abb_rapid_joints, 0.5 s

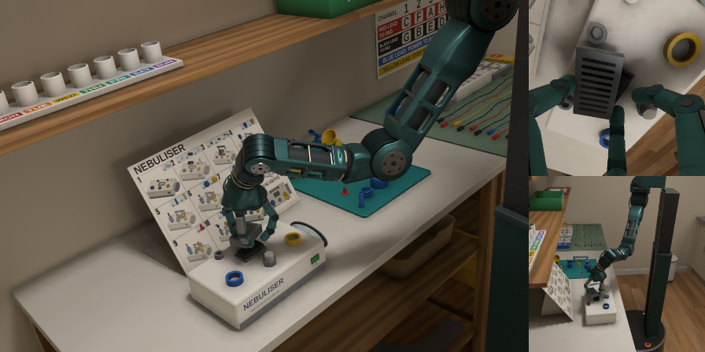R joints -69 29 81 -33 -86 -127, 310 443 123, 0 1 -100, -98 -21 0, 47, tips 0 -58 152, 25 14 150, -8 5 152. Torso joints 762. Base. Camera -641 886 827, 78 -41 -47, -52 -84 -13
MoveAbsJ [-69.4,29.3,80.9,-32.9,-86.3,-127.4], vmax, fine, tool0;
g_MoveTo 47.3;
Set_thumb [0.0,-57.9,152.2];
Set_index [24.5,14.2,150.0];
Set_middle [-8.3,4.8,152.4];
Set_torso [761.6];
Set_base [0.0,0.0,0.0];

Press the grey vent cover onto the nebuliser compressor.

MoveAbsJ [-70.5,30.6,78.8,-35.1,-88.2,-123.4], vmax, fine, tool0;
g_MoveTo 28.8;
Set_thumb [0.0,-43.4,151.7];
Set_index [20.0,11.7,148.5];
Set_middle [5.7,-3.2,143.4];
